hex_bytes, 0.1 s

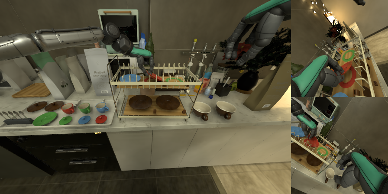R 248 66 277, 0 98 17, 0 -17 98, 23, tips 15 28 125, 24 66 125, 6 66 125, -10 40 66, -21 39 60. L 15 185 461, 23 97 11, -88 26 -41, 0, tips 16 -37 125, 23 -52 126, 6 -53 125, -10 -43 56, -22 -42 51. Base. Head 0 30. Camera 469, 0 59 81, 100 0 0

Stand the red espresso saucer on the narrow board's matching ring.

800800800800800800C3180080080080080080080080080080080080080080080080380380A800800800FFF800800800800800800800800800800800800800800800800800800800800
